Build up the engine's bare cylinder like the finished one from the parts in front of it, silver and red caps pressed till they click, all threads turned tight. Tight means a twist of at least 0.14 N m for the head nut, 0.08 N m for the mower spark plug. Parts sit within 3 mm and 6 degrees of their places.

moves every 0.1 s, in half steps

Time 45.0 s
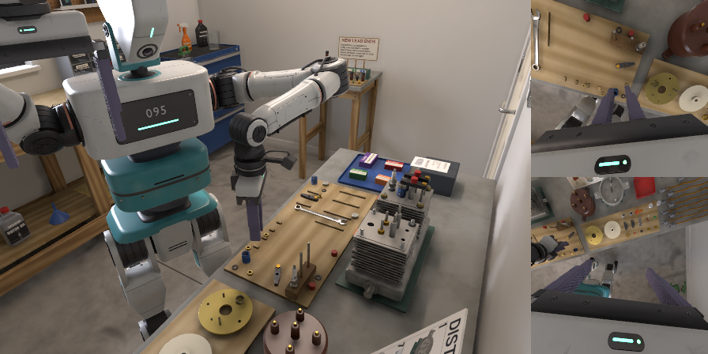C530 R427553363500600500417500445128e360512386 L485638413501600500488500401026e537559468

L416582504499488502500
L431578503499490502500
L457562502499492502500
L481544500
L494522500
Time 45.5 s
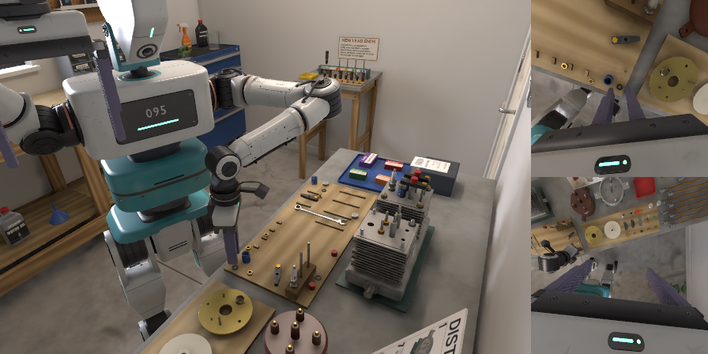C530 R427553363500600500417500445128e360512386 L472655413500600500495500400026e531568456

hold
L500500500
hold
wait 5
L502520501
L502538501
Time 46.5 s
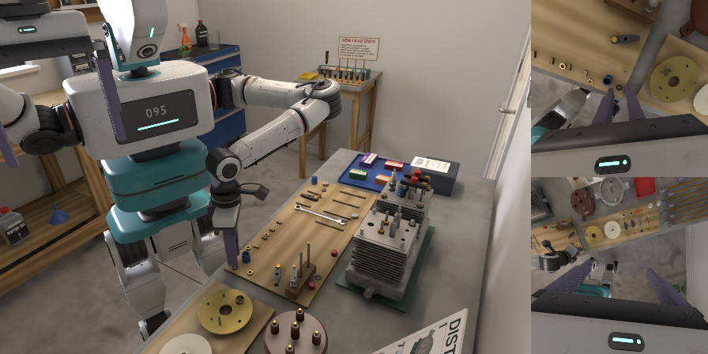C530 R427553363500600500417500445128e360512386 L472657413500600500495500400026e531570456

L500540500
L498530499
L500516500
hold
hold
L500502500500498500485
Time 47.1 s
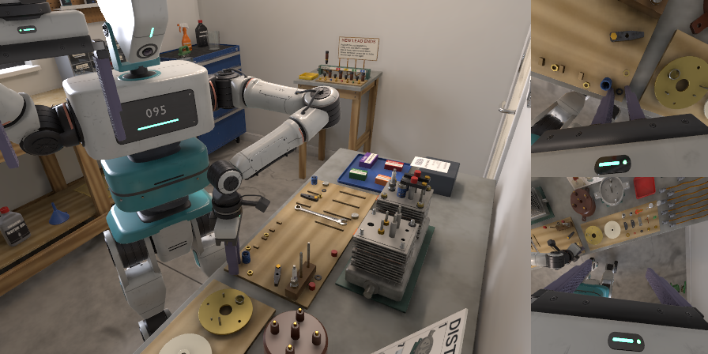C530 R427553363500600500417500445128e360512386 L472663413500600500495500400026e531573455

hold
hold
hold
hold
hold
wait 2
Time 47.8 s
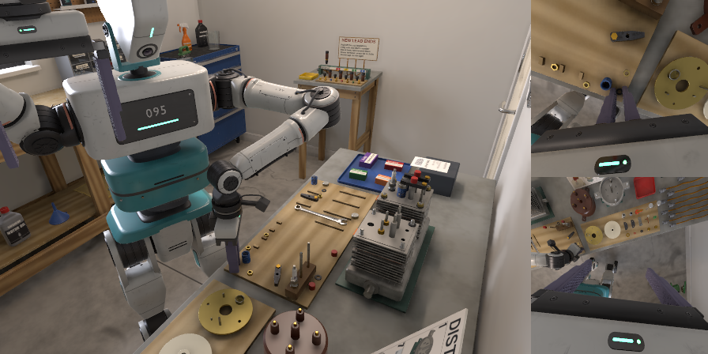C530 R427553363500600500417500445128e360512386 L472663413500600500496500400015e531573455

L502478501500504500500
L507448498500506500500e504466508
L521414495500510500500e512448521
L539394491500514500500e517438536
L565394485500514500500e520448545
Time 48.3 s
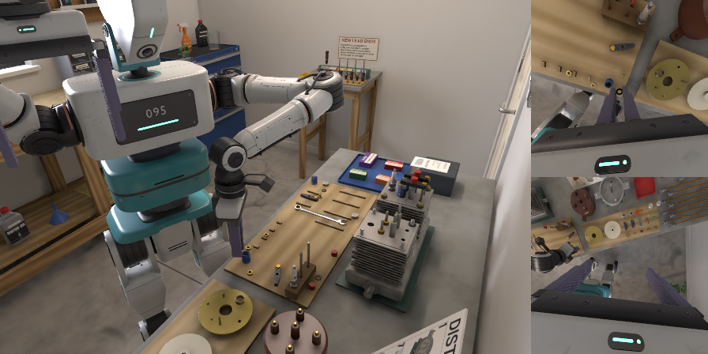C530 R427553363500600500417500445128e360512386 L477646412500600499488499401015e534563460

L584404479503516499500e519460547
L600418476503516499500
L608428473501516498500
L615440471498518499500
L619450471501518498500
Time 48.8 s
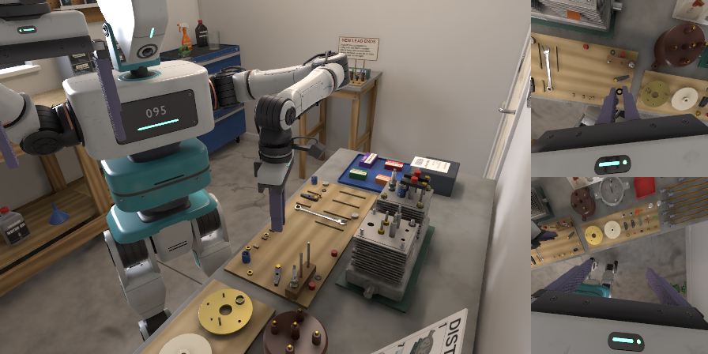C530 R427553363500600500417500445128e360512386 L504624405499600500473500404015e539556473

L623458470501516498500
L624464468499516497500
L626474469499518497500
L628482469499518497500
L627492467499516497500
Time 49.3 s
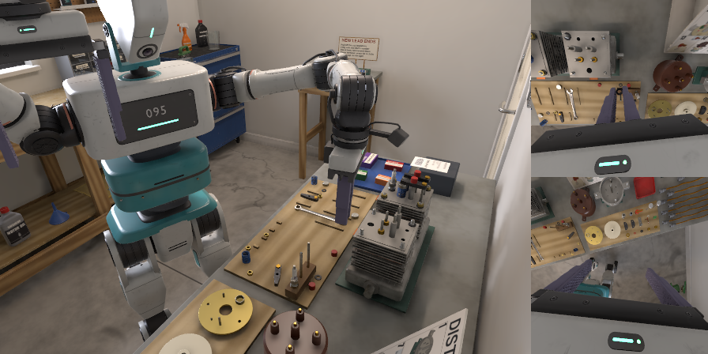C530 R427553363500600500417500445128e360512386 L538615397499600500458499409015e538556472

L624504468501516496500e474496448
L608518471499514496500
L590528473498512495500
L561540484499510496500
L529542491
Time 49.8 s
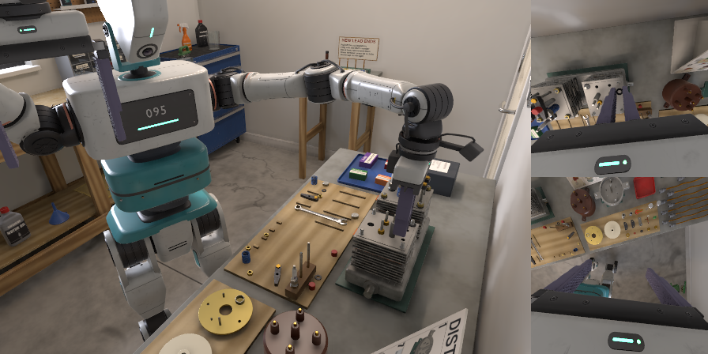C530 R427553363500600500417500445128e360512386 L565620390499600500447499415015e531560457

L508530495501504496500
hold
L500502500500500500500
L500502500
hold
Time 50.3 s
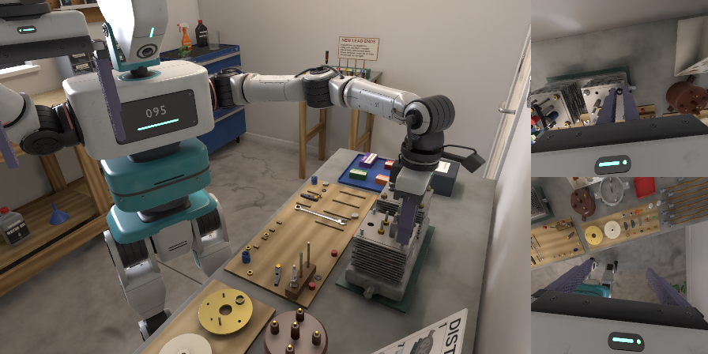C530 R427553363500600500417500445128e360512386 L566624390500600500446500416015e531562456

hold
hold
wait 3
L501502498
L501504498
L500506500
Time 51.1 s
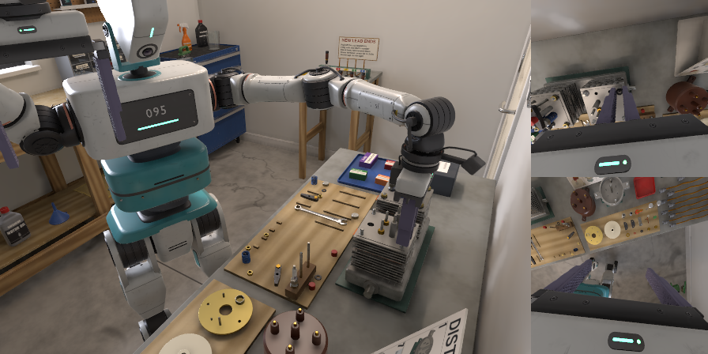C530 R427553363500600500417500445128e360512386 L566625390500600500446500416015e530562456

L500506500
L500508500
L500510500
L500510500
L500508500
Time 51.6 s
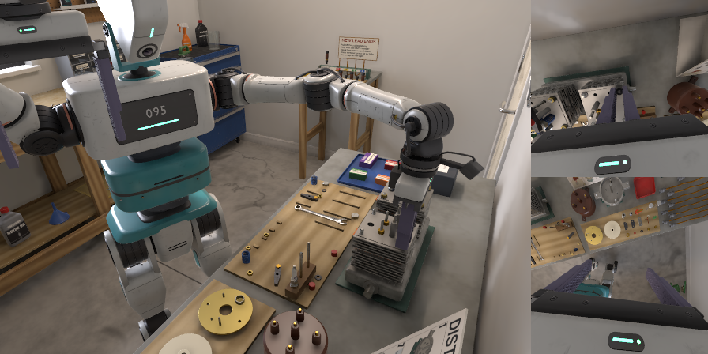C530 R427553363500600500417500445128e360512386 L566627390500600500446500416015e531563456

L500508500
L500510500
L500510500
L500508500
hold
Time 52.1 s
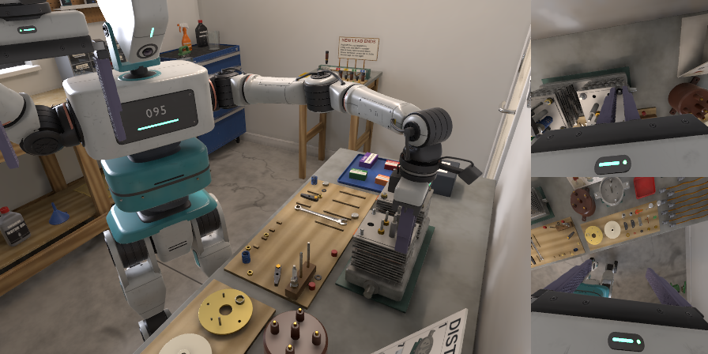C530 R427553363500600500417500445128e360512386 L566629390500600500446500416015e531564456

hold
L500500500500500500511
hold
hold
hold
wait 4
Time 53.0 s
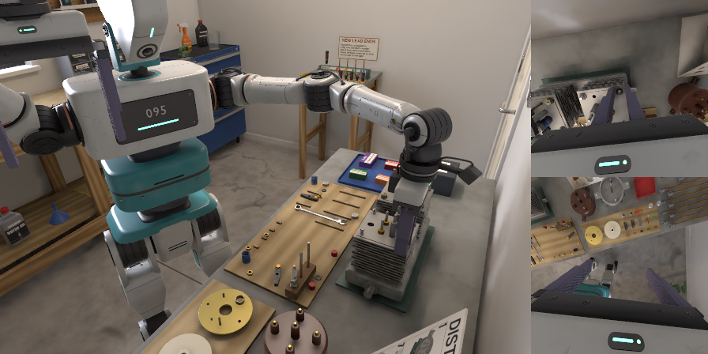C530 R427553363500600500417500445128e360512386 L566629390500600500446500416026e531564456

L500474500500496500500
L499446504500492500500
L495414513500486500500
L494394530500478500500
L489400554500476500500
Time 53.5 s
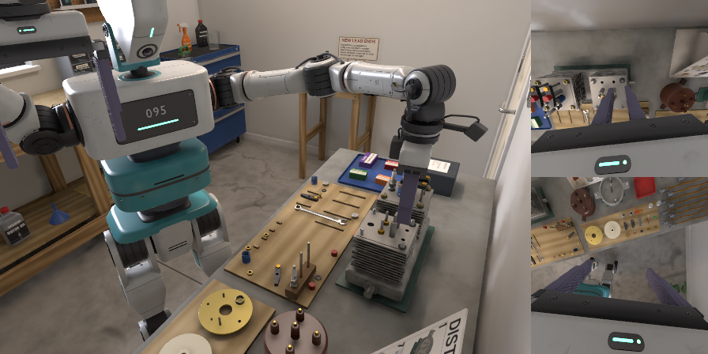C530 R427554363500600500417500445128e360512386 L565609394500600500458500409026e532556459

L483424577500476500500
L479454599500476500500
L475480612501476503500e538490626
L472504620501476503500
L472524624501474503500
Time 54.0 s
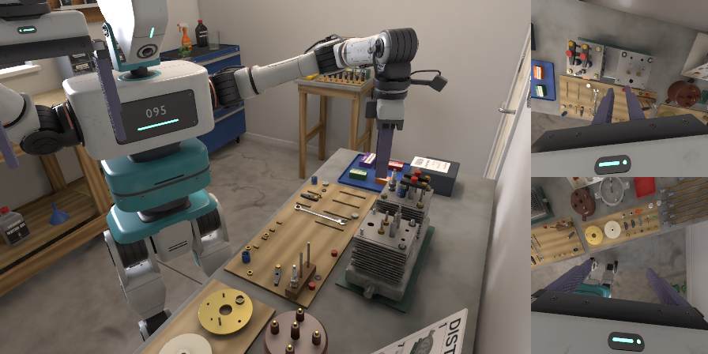C530 R427553363500600500417500445128e360512386 L558601423501600499480500402026e542551491

L472540626501472503500
L472550624501472503500
L474556620501474503500
L473562618501474503500
L473568616501472503500
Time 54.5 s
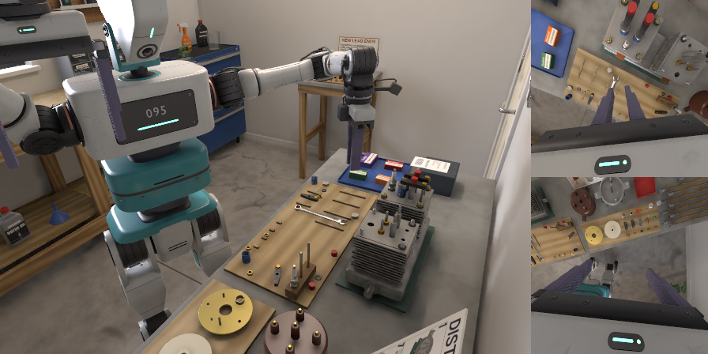C530 R427553363500600500417500445128e360512386 L551616456501600499506499400026e541564526

L474572614503472503500
L475574610504474501500
L476576608502474501500e431556596
L477580604500474500500e421556591
L479584601500474500500e411552583
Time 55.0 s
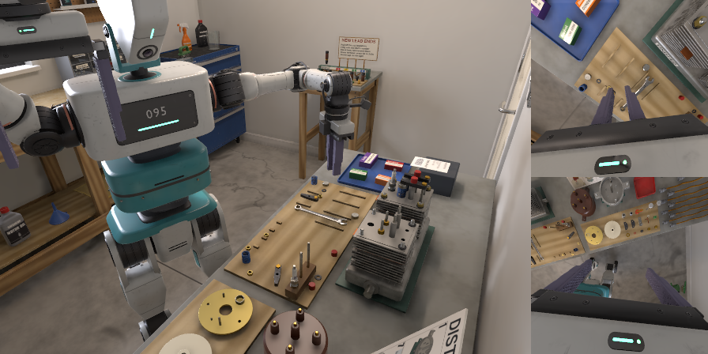C530 R427554363500600500417500445128e361512386 L545637485501600499531499405026e524580554

L480584593502474501500e412540568
L480580578501476503500e422526551
L487568553502484501500e445514534
L495550526500492500500
L499526508500496500500
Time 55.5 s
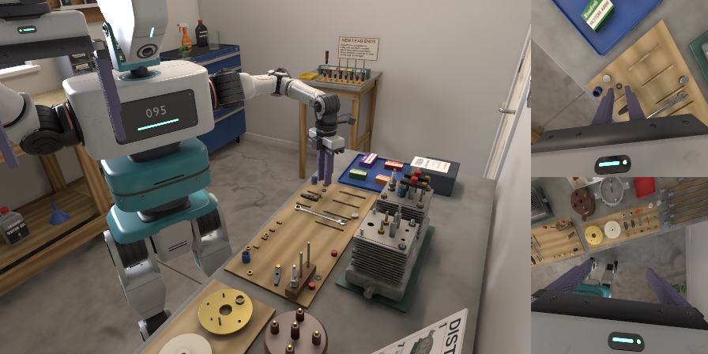C530 R427553363500600500417500445128e360512386 L542655500500600500545500411026e506587567

L499508502
L500500500
hold
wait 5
L503518499
L503536499
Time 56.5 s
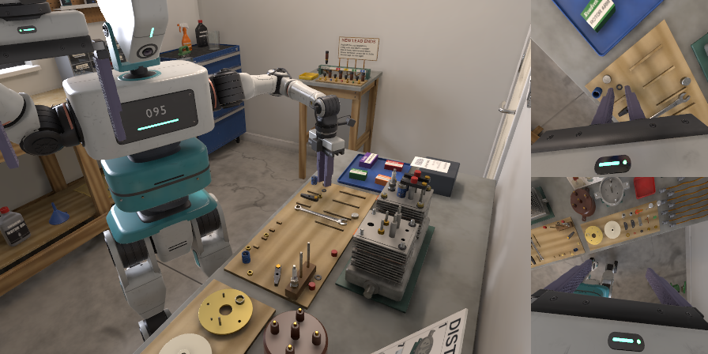C530 R427553363500600500417500445128e360512386 L542657500500600500546500411026e506586567

L500540500
L500532500e503502497
L500518500e501506498
hold
L500502500
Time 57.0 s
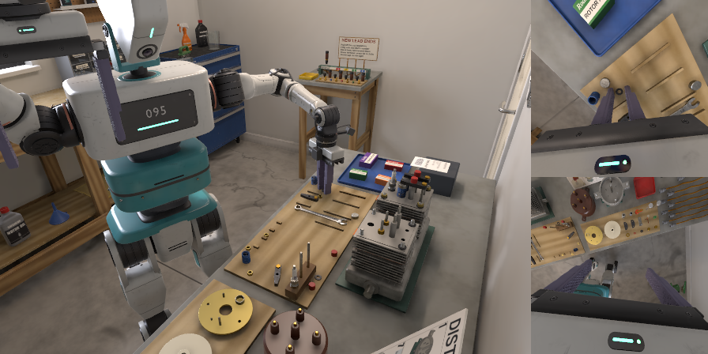C530 R427553363500600500417500445128e360512386 L542663500500600500546500411026e507586566

L500502500500500500485
hold
hold
hold
hold
hold
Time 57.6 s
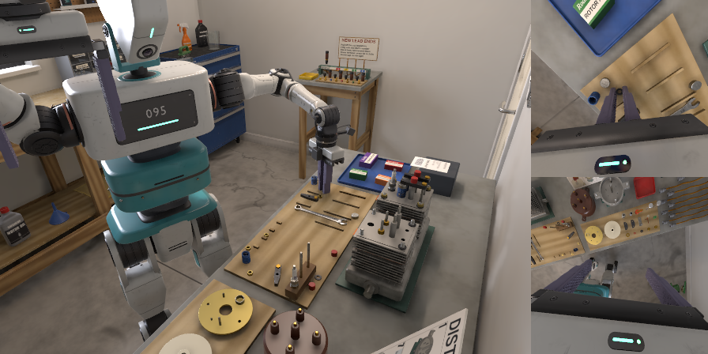C530 R427553363500600500417500445128e360512386 L542663500500600500546500411015e507586566

L502480494500498500500
L503456486500494500500
L508434460500488500500e536496477
L514422433500484500500e564490457
L519422411500482500500e587470436
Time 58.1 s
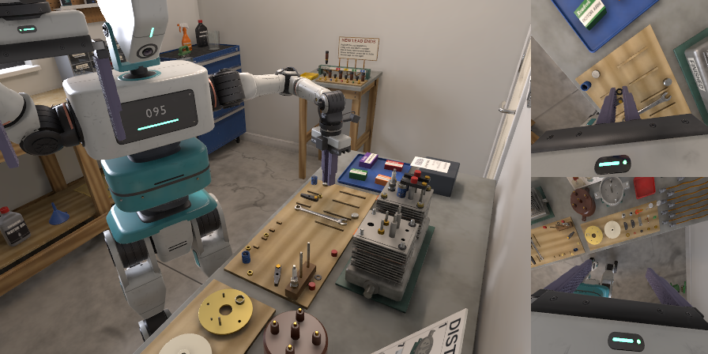C530 R427553363500600500417500445128e360512386 L544648490501600500554500416015e515585561

L523430400500480500500e592456422
L523436394500480500500e587450412
L524440392497480501500
L525444388497480501500
L524448385498482499500
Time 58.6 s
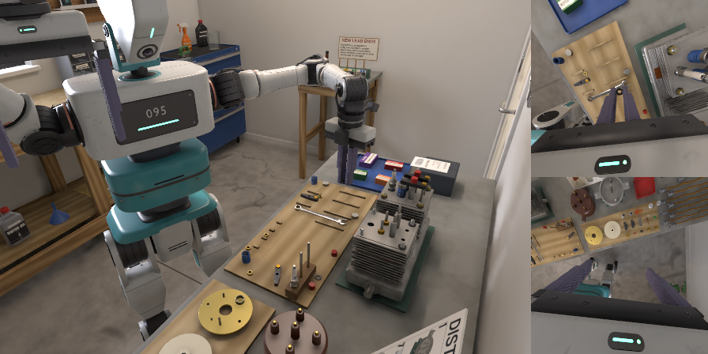C530 R427553363500600500417500445128e360512386 L551631460500600500570501428015e537571537

L525452384499482497500e540442393
L525456384498480499500e528444391
L527462384498480499500e518448385
L526470386499482497500
L521484401499486497500
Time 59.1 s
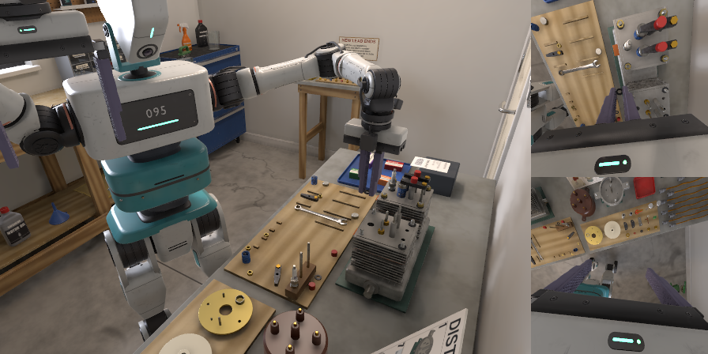C530 R427553363500600500417500445128e360512386 L557621428500600501581500442015e544556505

L516500425498488499500
L511514457498492499500
L506524483
L503518497
hold
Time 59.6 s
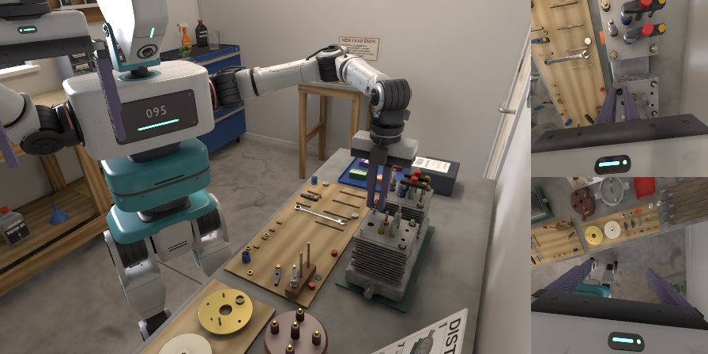C530 R427553363500600500417500445128e360512386 L559624420500600500584500446015e544556493

hold
hold
L500502500
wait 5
L499502502
L499504502500498500500
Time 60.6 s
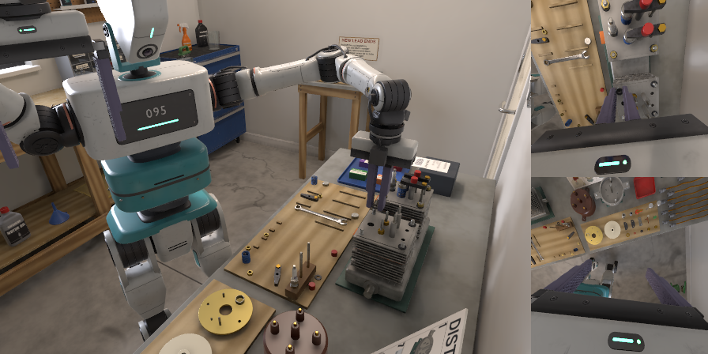C530 R427553363500600500417500445128e360512386 L559624420500600500584500446015e544556494

L499506502
L500508500
L500510500
L500510500
L500508500
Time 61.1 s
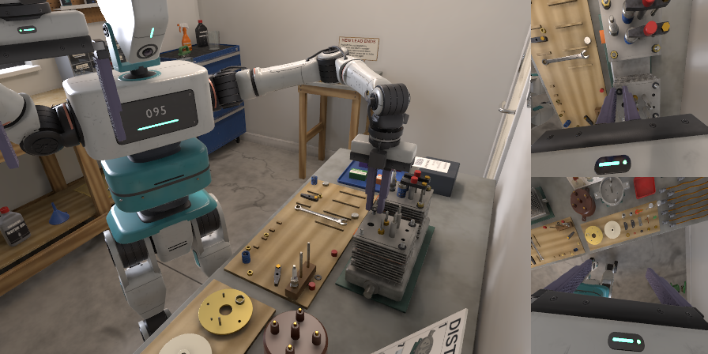C530 R427553363500600500417500445128e360512386 L559627420500600500584500446015e544557494

L500508500
L500508500
L500508500
L500508500
L500506500
